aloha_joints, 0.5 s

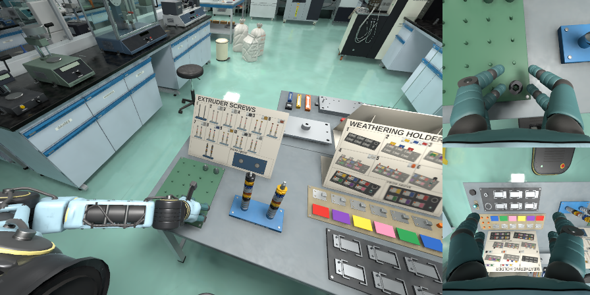R joints 16 112 2 107 -63 101 107, 359 -427 432, 0 0 -100, 0 100 0, 112, tips 19 -66 131, 19 66 131, -19 66 131, -19 -66 131. L joints 20 64 -68 128 10 -61 162, 389 209 54, 53 -4 -85, -8 -100 0, 36, tips 19 26 131, 19 -26 131, -19 -26 131, -19 27 131. Torso joints 773. Base. Head 19 46. Camera 128 25 687, 66 23 -72, 32 -95 0
[0.353, 1.116, -1.183, 2.227, 0.170, -1.070, 2.829, 0.33, 0.019, 0.026, 0.131, 0.019, -0.026, 0.131, -0.019, -0.026, 0.131, -0.019, 0.027, 0.131, 0.286, 1.961, 0.038, 1.873, -1.103, 1.766, 1.869, 1.00, 0.019, -0.066, 0.131, 0.019, 0.066, 0.131, -0.019, 0.066, 0.131, -0.019, -0.066, 0.131, 0.773, 0.000, 0.000, 0.000, 0.329, 0.801]

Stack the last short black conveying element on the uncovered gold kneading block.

[0.321, 1.077, -1.196, 2.150, 0.117, -1.022, 2.841, 0.33, 0.019, 0.027, 0.131, 0.019, -0.027, 0.131, -0.019, -0.026, 0.131, -0.019, 0.027, 0.131, 0.287, 1.960, 0.038, 1.873, -1.103, 1.766, 1.869, 1.00, 0.019, -0.066, 0.131, 0.019, 0.066, 0.131, -0.019, 0.066, 0.131, -0.019, -0.066, 0.131, 0.773, 0.000, 0.000, 0.000, 0.329, 0.801]
